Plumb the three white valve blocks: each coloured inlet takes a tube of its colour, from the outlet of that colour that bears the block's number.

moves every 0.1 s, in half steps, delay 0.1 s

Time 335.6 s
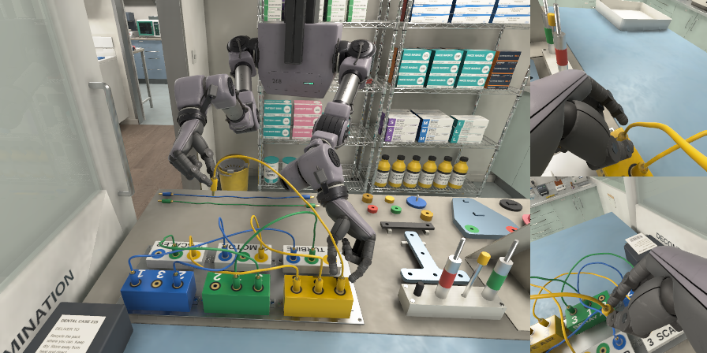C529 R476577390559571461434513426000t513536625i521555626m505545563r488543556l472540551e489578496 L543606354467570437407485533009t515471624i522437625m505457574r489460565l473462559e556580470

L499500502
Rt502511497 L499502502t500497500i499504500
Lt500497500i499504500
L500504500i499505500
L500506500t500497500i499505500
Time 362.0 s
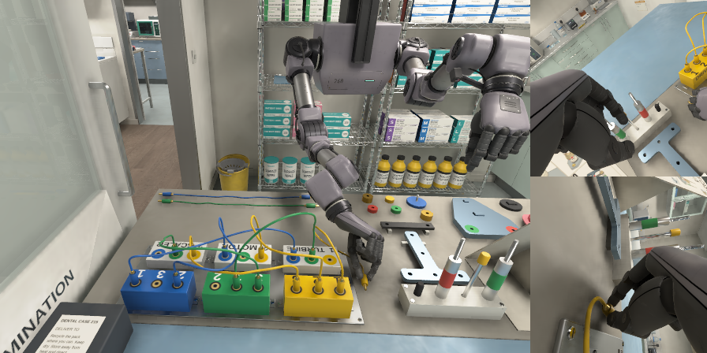C529 R562628373489571430590477464000t513536625i521556626m505544566r488541558l472539553e546593494 L610565387489599498528505596011t515472624i522435626m505456574r489460566l473463559e625551484

hold
Rt502505499i500495498r500500501
Rt501502500i500498500r500499500
Rt500499500i500501500r500500499l500500499
Rr500500499
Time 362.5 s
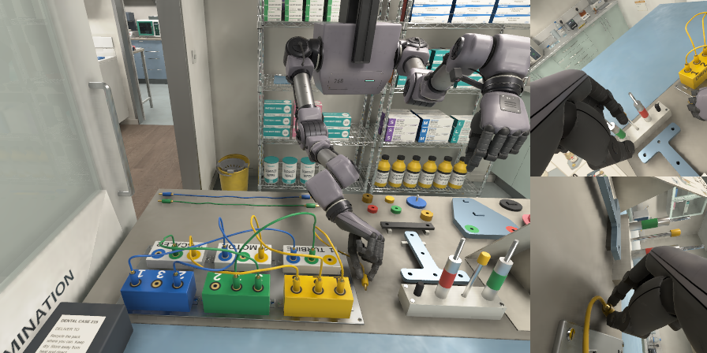C529 R562628373489571430590477464000t513535625i521556626m505544567r488541560l473538554e546593494 L610565387489599498528505596011t515472624i522435626m505456574r489460566l473463559e625551484

Rt500499500i500501500
Rt500499500i500501500
Rt500497500i500503500
Rt501493499i500506499m500500502r500499502l500500502
Rt502495499m500499504r500499504l500499504
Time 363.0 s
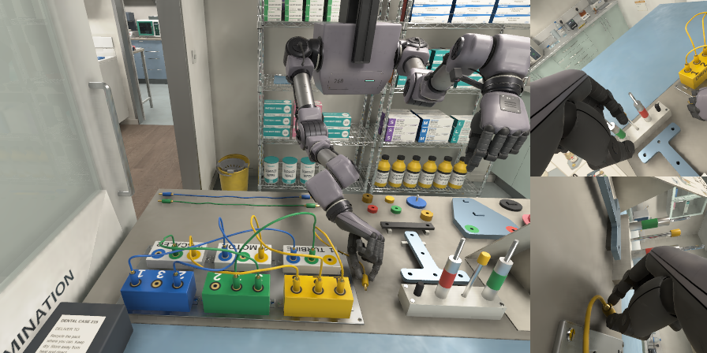C529 R562628373489571430590477464004t512533625i521559626m505544567r488541559l473538553e546593494 L610565387489599498528505596011t515472624i522435626m505456574r489460566l473463559e625551484

Rt502498500m500499505r500499505l500499505
Ri500501500m500500505r500500505
R498500501m500500503r500500503l500500502
R498502501m500500502r500500502l500500501
R499504502
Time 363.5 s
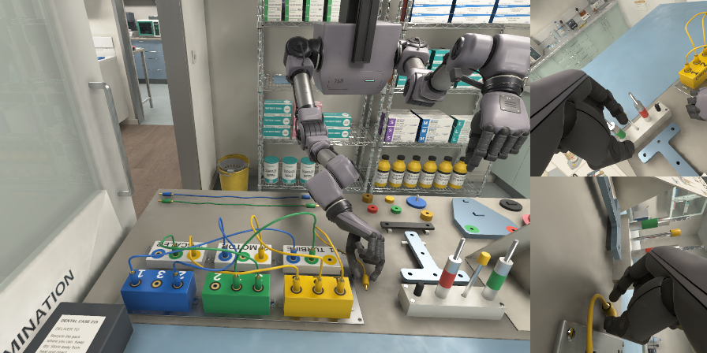C529 R562628373489571430590477464009t515530625i522563626m505544573r489540565l473537559e546593494 L610565387489599498528505596011t515472624i522435626m505456574r489460566l473463559e625551484

R501506502
hold
R501506502t501500500
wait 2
R500504500t502499500
Rt503499500
Rt502502500i500498500
Rt501504500i499495500
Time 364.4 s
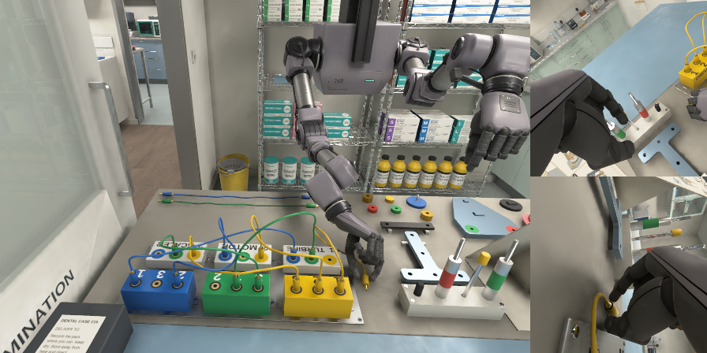C529 R562628373489570430590477464008t514530624i522563626m505543574r489540566l473537559e546593494 L610565387489599498528505596011t515472624i522435626m505456574r489460566l473463559e625551484

hold
Rt501505500i499495500
Rt501504500i499495500
Rt502500500i500499500
Rt502504499i500495498m500500499r500500499
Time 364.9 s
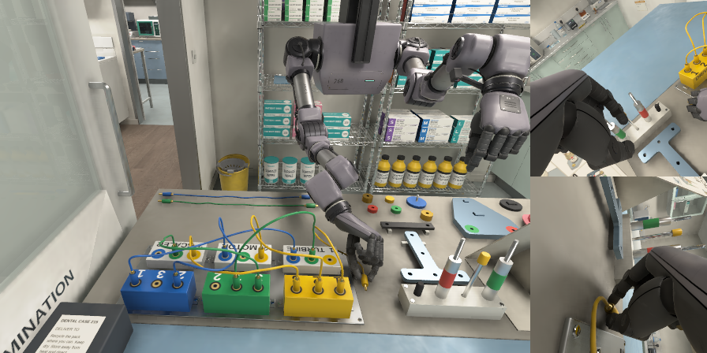C529 R562628373489570430590477464002t514534625i521558626m505543574r489540566l473537559e546593494 L610565387489599498528505596011t515472624i522435626m505456574r489460566l473463559e625551484

Rt502507498i499493497m500500497r500500497l500500498
hold
Rt502508498i499493498m500500497r500500497l500500497
Rm500500497r500500497
Rm500500497l500500498
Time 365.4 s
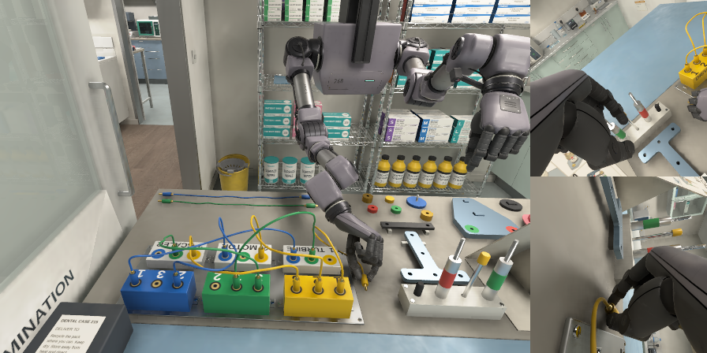C529 R562629373489570430590477464001t513535624i521557626m505543571r489540562l473537557e546593494 L610565387489599498528505596011t515472624i522435626m505456574r489460566l473463559e625551484

Rm500500497r500500497l500500498
Rt502509498i499491497m500500497r500501497l500500498
Rt503511497i499489496m500500497l500501498
R500500500t503512496m500500497r500501498l500501498
Rt503512496i499488495r500501498l500501498
Rm500501498
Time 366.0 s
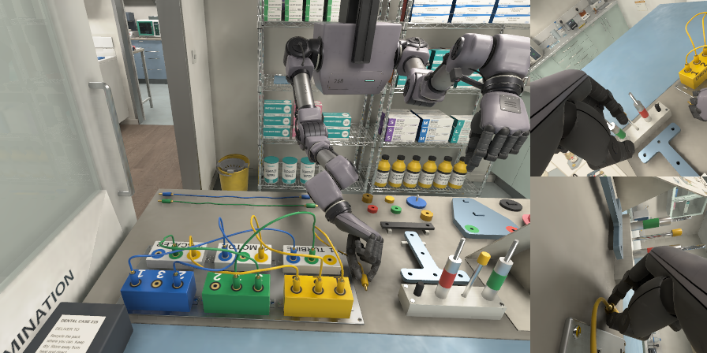C529 R562629373489571430590477464000t513535624i521557626m505544565r488541558l473538553e546593494 L610565387489599498528505596011t515472624i522435626m505456574r489460566l473463559e625551484

Rt502508498i499491497r500501499l500501499
Rt502505499i499494498m500501500
R501498502t502506499i499493498m500500501r500500501l500501500
R502490508500496500500t503508498
R505480517500492500500i499492497
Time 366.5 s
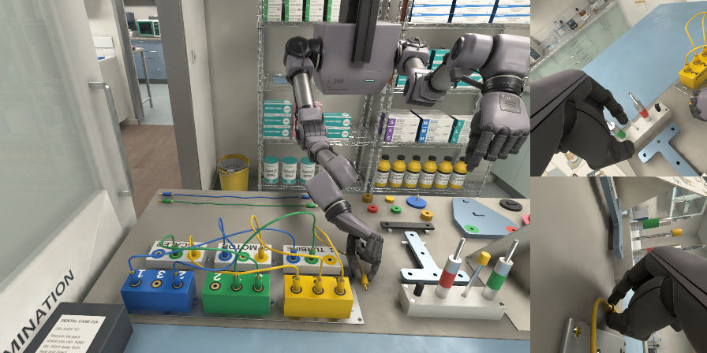C529 R562628373489571430590477464001t513534624i521557626m505545564r488542556l472539552e546593494 L610565387489599498528505596011t515472624i522435626m505456574r489460566l473463559e625551484

R505478534500484500500
R508482552500478500500
R507488562500472500500t502509497i499491497
R507490562500470500500t502511497i499490496m500500499r500500499
R504494559500466500500t502512496i499488495r500501499l500500499
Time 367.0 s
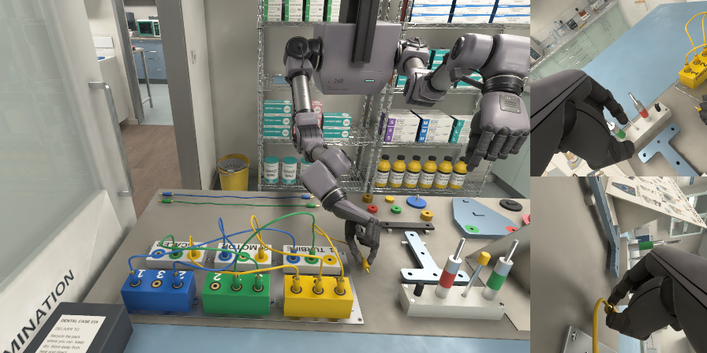C529 R564624383500570429595477477001t514535624i521557626m505544565r488542557l472540552e544600500 L610565387489599498528505596011t515472624i522435626m505456574r489460566l473463559e625551484

R503496555502462499500t503513496i499486495m500501499
R499500550502458499500t503515495i499485494m500501499l500501499
R498502540500456500500t504516494i499484493
R497504534499454498500
R496504532501454498500
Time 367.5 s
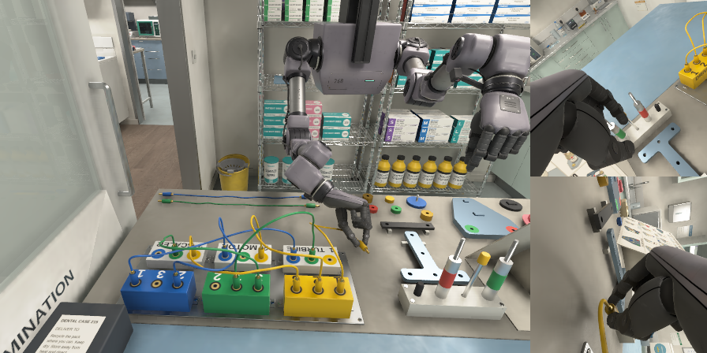C529 R565624397523571433597478509000t513536624i521556626m505545563r488543556l472540551e535603504 L610565387489599498528505596011t515472624i522435626m505456574r489460566l473463559e625551484

R494506533502456499500
R496508530500456500500
R497514526500460500500
R498516521502464499500
R498514515502474499500
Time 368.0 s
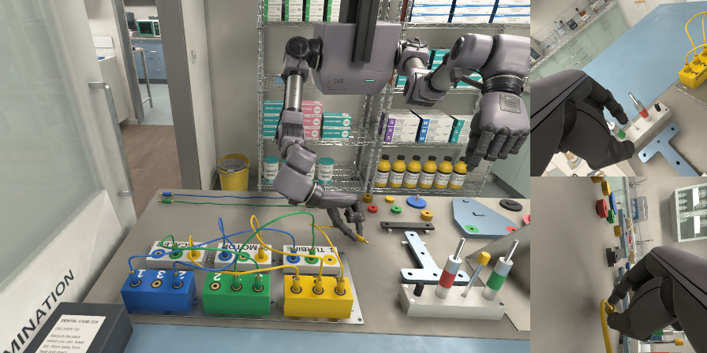C529 R565626405546570446587478545000t513536624i521556625m505545563r488543556l472541551e528597497 L610565387489599498528505596011t515472624i522435626m505456574r489460566l473463559e625551484

R498510509502484499500t504511497i499489496r500500499
R499506504t504509498i499490497
Rt504507498i499493497
Rm500499501r500500501
Rt503508498l500499501
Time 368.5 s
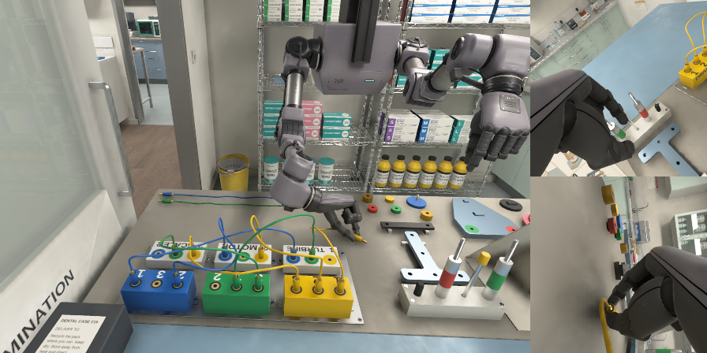C529 R565628408553571453580477555001t513535624i521556626m505545563r488543555l472541551e528592493 L610565387489599498528505596011t515472624i522435626m505456574r489460566l473463559e625551484

Rt502506498i500494498
Rt500502500i500498500m500501500r500500499l500500501 L501500502
Rt499500500i500500501m500501499l500501499 L503500503
Rt500499500i500501500 L504500505
Rt500499500 L505500505
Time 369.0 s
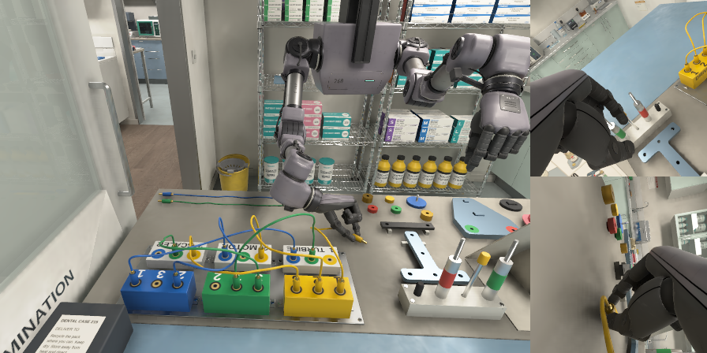C529 R565628408553571453580477555003t513534624i521558626m505545564r488543556l472540552e528592493 L610565387489599498528505596011t515472624i522435626m505456574r489460566l473463559e625552484

R500496500t500499500i500501499 L506500507
R499482498t500497500i500503500 L506500507
R503442495504506501500t501494500i501506500m500499503r500499503l500499503 L506500507
R505404488508514500500t501495500m500498507r500497506l500499504 L506500507
R509400479518528497500t501498500m500498507r500497507l500499504 L506500507
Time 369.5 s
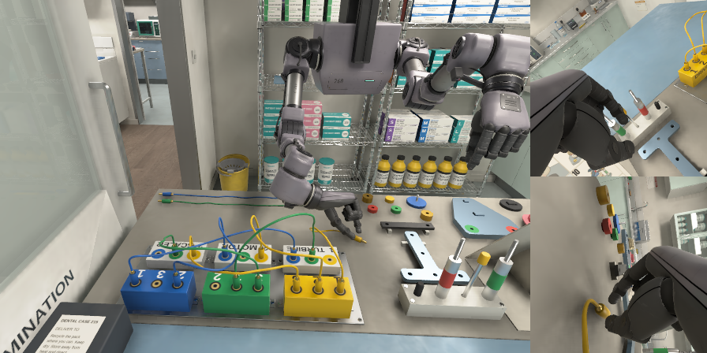C529 R565623407552571453581477554008t514530624i522561626m505545563r488543556l472540551e528592493 L611565389489599498528505596011t515472624i522435626m505456574r489460566l473463559e625554484

R513422472526542497500t501500500m500499507r500498506l500499504 L506500507
R516440467530550496500m500500505r500500505l500499504 L506500507
R518450466532550497500l500499504 L508500506
R516456467532548495500l500499503 L506500507
R515454465530550496500r500500501 L506500507
